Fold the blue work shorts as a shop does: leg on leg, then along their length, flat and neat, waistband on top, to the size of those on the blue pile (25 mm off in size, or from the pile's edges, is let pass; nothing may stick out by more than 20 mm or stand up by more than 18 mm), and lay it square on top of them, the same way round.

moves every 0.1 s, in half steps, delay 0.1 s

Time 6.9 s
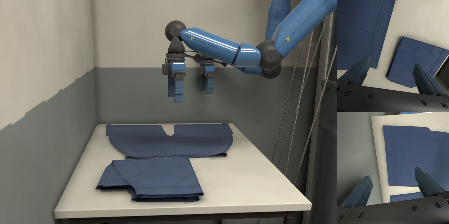C514 R545570675500600500521500402094e614537643 L504556548500600500521500402094e581516542

hold
L502498495500502500500
L503498485500506500500
L505498472498512501500
L507496462499518503500
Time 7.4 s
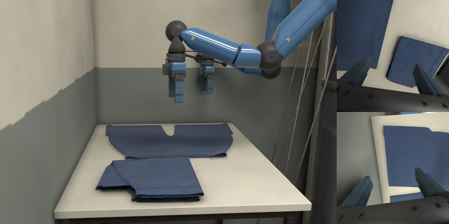C514 R545571675500600500521500402094e614537643 L504556545500600499516500401094e582517540

L507494451499522503500
L510494438496526502500
L511492433496530502500
L511492433497530504500
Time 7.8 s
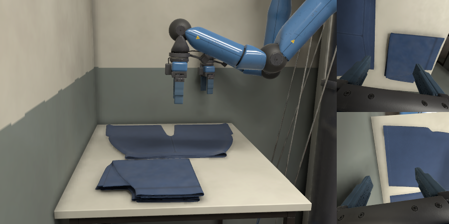C514 R545571675500600500521500402094e614537643 L506555532498600498496498400094e584519535

L510492431497530504500
L512494430497530504500
L511492433496530502500
L511492433496532502500
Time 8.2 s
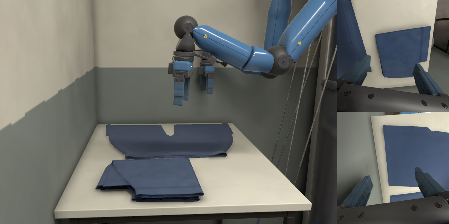C514 R545571675500600500521500402094e614537643 L509553519495600498476497403094e587520530

L510492431497532504500
L510494431497530504500
L510492431497530504500
L511492433497530504500
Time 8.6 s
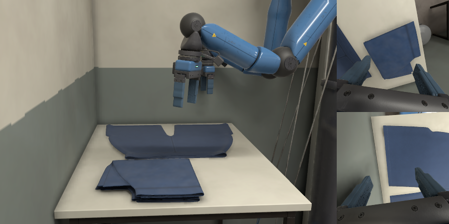C514 R545571675500600500521500402094e614537643 L511552503492600498454494412094e588520524

L511492433496530502500
L511492433496530502500
L511492433497530504500
L511492433497530504500
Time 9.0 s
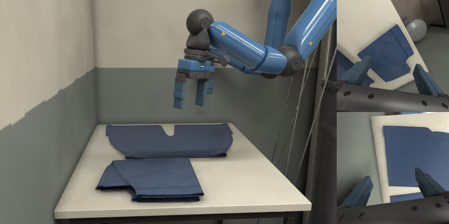C514 R545571675500600500521500402094e614537643 L513550488489599498434491425094e589520518

L511492440496528502500
L509494450496524502500
L506496460499518503500
L503496471499512503500
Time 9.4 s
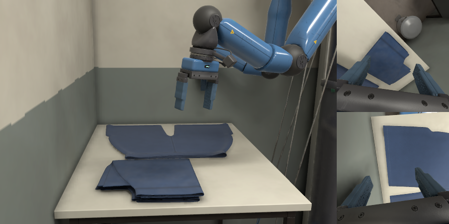C514 R545570675500600500521500402094e614537643 L515549476487599499421489440094e590518512

L503498485498506501500
L503500496
hold
L500498500
hold
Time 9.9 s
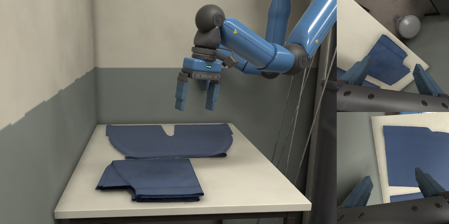C514 R545571675500600500521500402094e614537643 L516548473486599499419488443094e590517510

L505502497500502500500
L511508492
L519514485500504500500
L526516481499504498500
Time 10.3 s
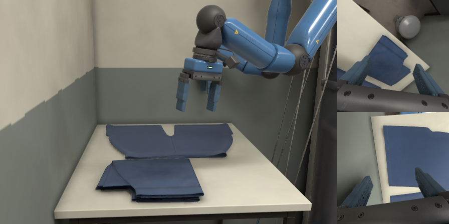C514 R545571675500600500521500402094e614537643 L517549472486599499418488444094e591518509

L535522477499506498500
L542526473500508500500
L550530466500508500500
L558534464497510499500
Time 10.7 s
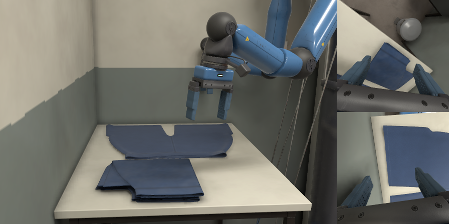C514 R545571675500600500521500402094e614537643 L524554467487599499415488448094e596521508

L562536464497512499500
L565536465499512498500
L566536467499510498500
L565534469499510498500
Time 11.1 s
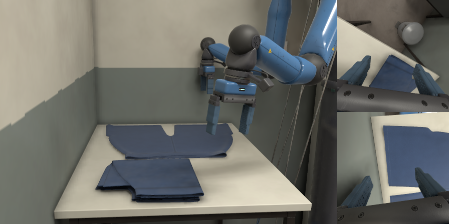C514 R545570675500600500521500402094e614537643 L539563458487599500411488456094e607526508

L565532474498510496500
L567532477496512497500
L568530479497512499500
L569528481499510498500
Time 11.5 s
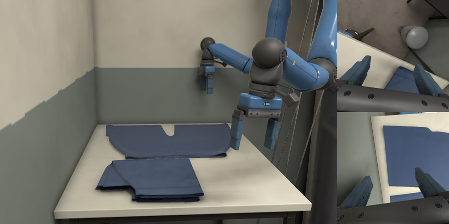C514 R545570675500600500521500402094e614537643 L552569453489599499408489463094e613529509

L569528485499510498500
L568526491499510498500
L569524493501510497500
L571524496503510496500
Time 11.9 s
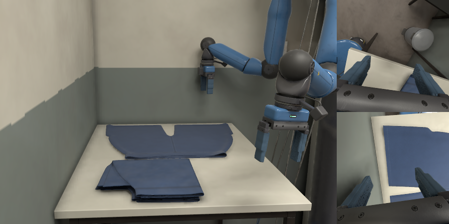C514 R545570675500600500521500402094e614537643 L567576449489599500405489471094e621532512

L572524498503510496500
L573524497503510496500
L576522498503510496500
L577520499503508496500
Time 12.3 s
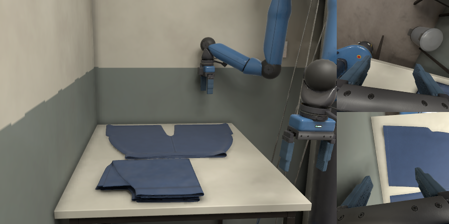C514 R545571675500600500521500402094e614537643 L585582448492600503402492479094e629534517

L578520501503508494500
L577520504503510494500
L578520506503510496500
L578518506503510496500
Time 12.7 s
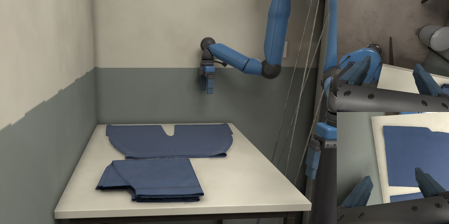C514 R545570675500600500521500402094e614537643 L601586449495600505401496485094e632535520

L575514508503508496500
L566512508503506496500
L557510508503506496500
L547508507501506497500
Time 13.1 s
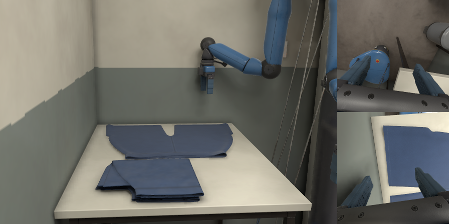C514 R545570675500600500521500402094e614537643 L617589450497600508400498491094e636536523

L536506508501504497500
L527504508502504499500
L518502504
hold
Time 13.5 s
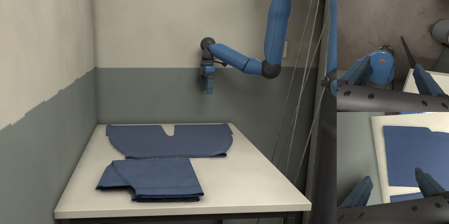C514 R545570675500600500521500402094e614537643 L626591452499600509400499496094e638536526

hold
L498500501
L491502509503502501500
L482506521505504502500
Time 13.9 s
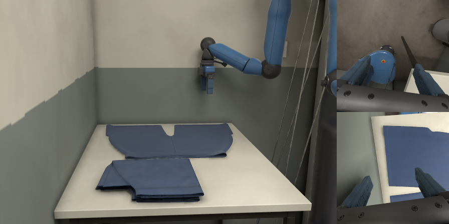C514 R545570675500600500521500402094e614537643 L626591452499600509400499496094e638536526

L472510536509508504500
L463512549514512506500
L456514558517514507500
L454516559515514508500
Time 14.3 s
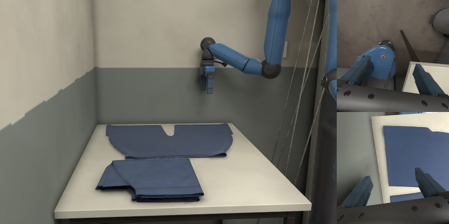C514 R545570675500600500521500402094e614537643 L619593461497598518400496503094e638537529

L454516559516514509500
L454516559518514508500
L454514559517514507500
L454514559517514507500
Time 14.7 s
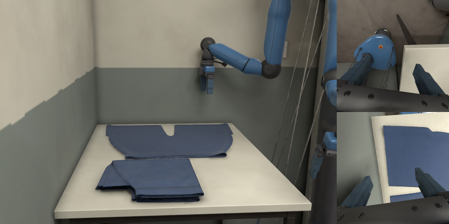C514 R545571675500600500521500402094e614537643 L610597473494595529401490512094e638537532

L453514557518514508500
L454516559516512509500
L457514555516512509500
L459512551515512508500
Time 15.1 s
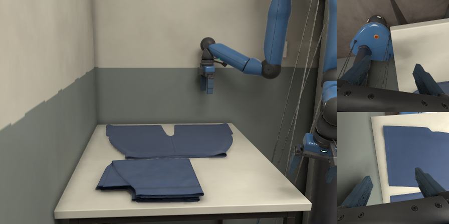C514 R545570675500600500521500402094e614537643 L600600486493591542404483520094e638537533

L469508539512510505500
L480506527509506504500
L491502512
L497500504
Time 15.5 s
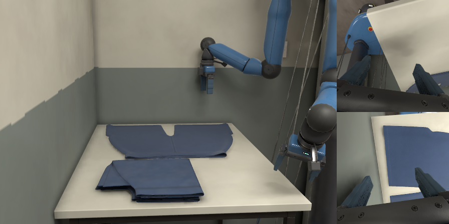C514 R545571675500600500521500402094e614537643 L593602495493586551406477526094e637537533

hold
hold
R502500499 L497498504499498498500
R503504501 L495496507498494496500
R504506500 L493494513498490496500
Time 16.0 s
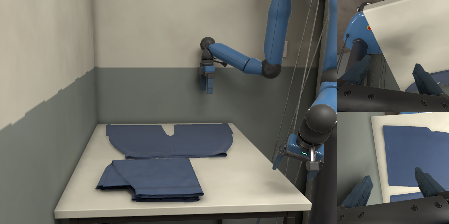C514 R545571675500600500521500402094e614537643 L592602496493586551406477525094e637537533

R504508500499502498497 L492494518498488496497
R506510499501502497500 L489494522495486496500
R507510501501502497500 L486492525494484494495
R509512500501502497495 L484490529495480491500
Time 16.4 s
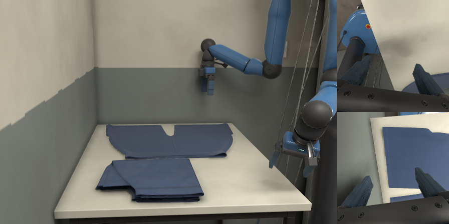C514 R546572675501600500520500402094e615537643 L590601499491587548403480517094e639537537

R509514500501502497496 L483490532494478489500
R511516499499502498500 L481490537494476489500
R511518499499504498500 L479490541494474489497
R512518498501504497500 L479490541494472489500
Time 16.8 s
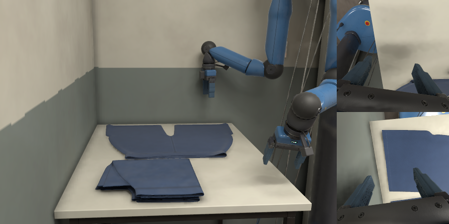C514 R548576675503600500518500402087e617537642 L586599506490590542401489501089e644537542

R513518500501502497497 L479490541494472489500
R512516501501502497500 L478490539492472489500
R513516500501504497500 L479492541492472489496
R512516498501504497500 L479494541494472489500
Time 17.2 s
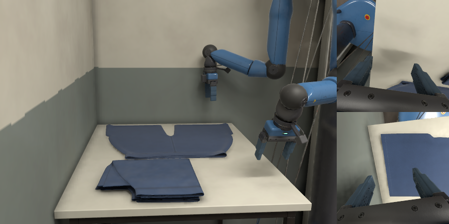C514 R551580675505600501515500401084e619537641 L581597517490594534402498478082e651536545

R513516500501504497496 L479494541494472489500
R513516500501502497500 L478494539494472489500
R513516500501502497500 L479496541494474489497
R513516500501504497500 L479496541493474488500
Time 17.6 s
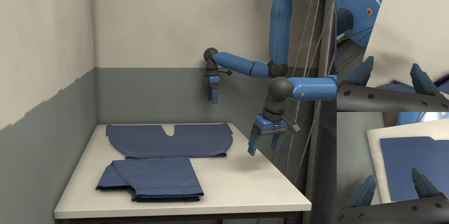C514 R554583674507600501513500401080e621537640 L577596525492596528408503460082e653536544

R515516499501504497497 L479496541493472488500
R515514499501502497500 L479496541494472489500
R513514500501502497500 L478498539494472489496
R513514500498504496500 L479498541494472489500
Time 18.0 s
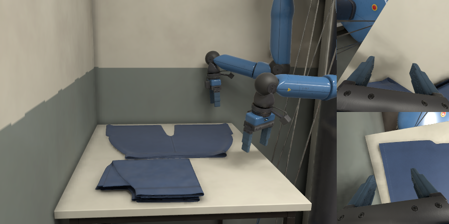C514 R557587674509600501511500401077e623537639 L572595534495598521419509442079e653536540

R516514500498504496497 L479500541494472489500
R516514500501502497500 L479500541494470494500
R513514500501502497500 L479500541495470496497
R515514499501502497500 L477502542496470497500
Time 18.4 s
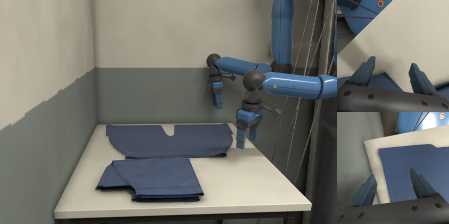C514 R560590674512599501509500400074e625537638 L567595543498599515434510425075e648537537

R516514500502500495496 L476502540495470498500
R516512500 L477502542495470498500
R516512500500500496500 L477504542496470497497
R519512501499500494500 L477506542495470496500
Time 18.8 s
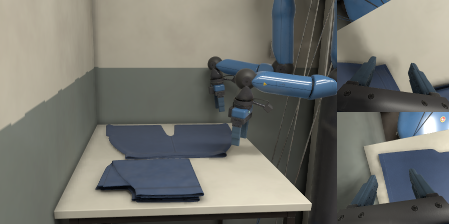C514 R564593674515599501508500400070e626536637 L562595552497599510453508412072e643537536

R519512501502500495497 L476504540495468496500
R518512499502500495500 L478506539496470497500
R518512499500500496500 L479506541495470498496
R516510500500500496500 L480506538495472498500
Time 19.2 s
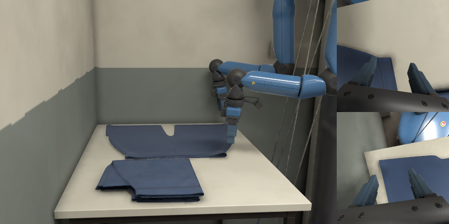C514 R568596674520598502508500400067e628536636 L557597562498600506478505403065e634537538

R516510500500500496496 L480506535496476497500
R514508501500500496500 L484506529496478497500
R512506501501500497500 L485506526497480499497
R511506499501500497500 L487506523499484498500
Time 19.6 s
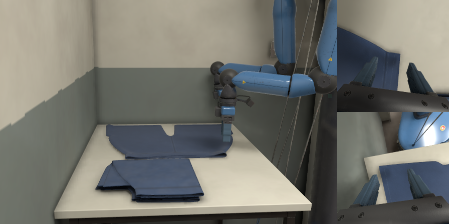C514 R571598674522597502508500400063e629536636 L552599570499600501497501400062e627536541

R511504499501500497497 L492504518499486498500
R507502501 L491502514497490499500
R504502500 L494502510497492499500
hold
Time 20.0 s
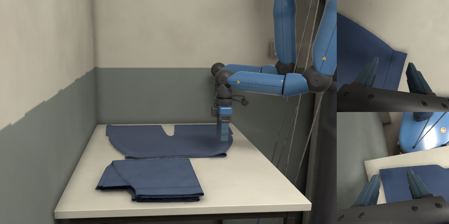C514 R573599674524597502508500400060e629536635 L550600573500600500506500400062e624536543

L499500503500500500497
L500500500502500499497
hold
L502500499500500500500
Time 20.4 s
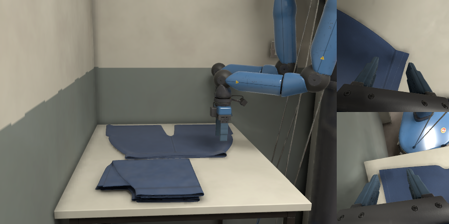C514 R573600674524597502508500400060e630536635 L550600574500600500508500400059e623535543

hold
L500500500
hold
hold
R501504502 L500504500
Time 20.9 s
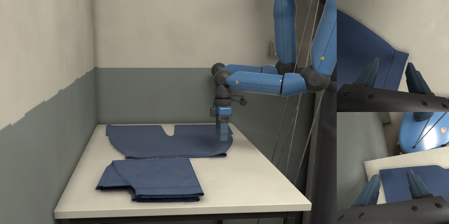C514 R573600674524597502508500400060e630536635 L550600574500600500508500400059e623535543

R501510502 L500510500
R500516500 L500516500
R500522500 L500522500
R502528499 L501530502
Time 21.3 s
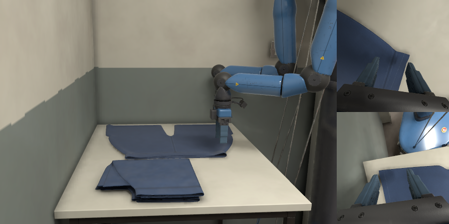C514 R573602674524597502508500400060e629536635 L550603574500600500508500400059e623535543

R503532501 L501534502
R503534501 L501536502
R501532502 L500534500
R500528500 L500530500
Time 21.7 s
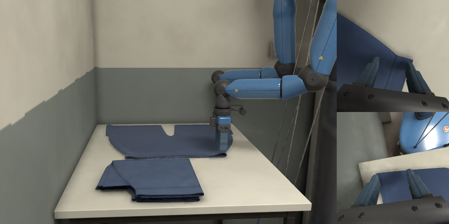C514 R574611675524597502508500400060e628536636 L550611574500600500508500400059e622535544

R500524500 L498524501
R500516500 L499518503
R500510500500500500500 L501512502
R500506500
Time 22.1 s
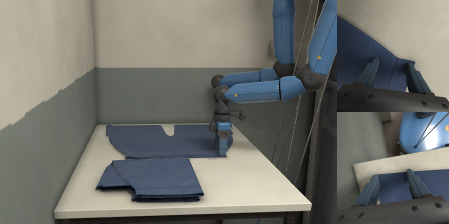C514 R574614675524597502508500400060e627536636 L550615575500600500508500400059e621535545

L502506499
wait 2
R500502500499500498493 L502506499500500500494
hold
R500504500500500500500
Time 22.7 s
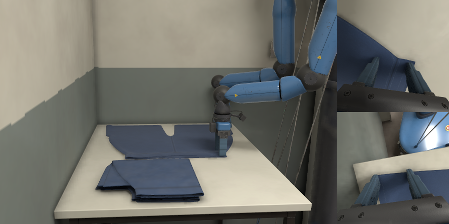C514 R574614675524597502508500400060e627536637 L550615574500600499508499400059e621535545

R500504500500500500504
hold
hold
R502502499500500500494 L501506502502500499493
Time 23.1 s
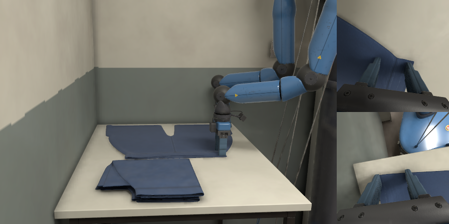C514 R574615675524597502508500400054e627536637 L550615574500600499508499400054e621535545

R503502496 L502506504
R502504495499500498490 L501506506500500500494
R501502493499500498490 L501506506
R501502493500500500490 L501506506502500499493
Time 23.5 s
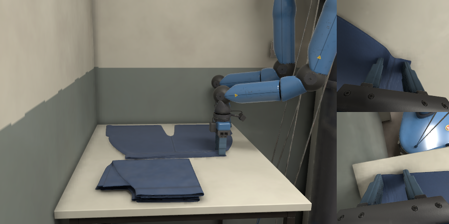C514 R574615674524597502508500400045e628536636 L550615575499600499508499400042e620535545

R502504492 L501506506
R502502492499500498494 L501506506502500499494
R502502492 L502506508
R502504495499500498494 L501506506499500498493
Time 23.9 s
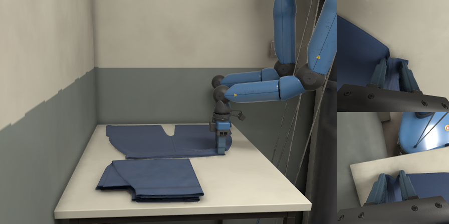C514 R574614672524597502508500400029e628536636 L550615577499600500508500400030e620535545

R501502493 L501506506
R501502493498500501493 L501506506502500499493
R502504492 L501506506
R503504494500500500494 L501506506500500500493
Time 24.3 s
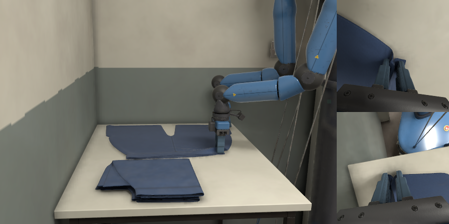C514 R574614671524597502508500400017e629536636 L549615578500600500508500400018e619534546

R502502492 L501506506
R502502492499500498496 L501506506500500500494
L502506508
R502502495499500498495 L502506508502500499494
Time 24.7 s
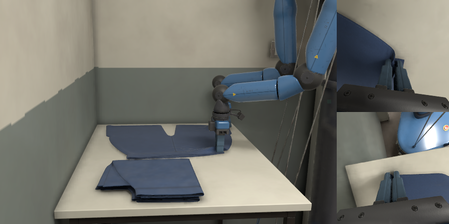C514 R574614670524597502508500400007e630536636 L549615579499600499508500400011e619534546

R502502492 L501506506502500499494
R502504492 L501506506502500499495
R502504492 L501506506
hold
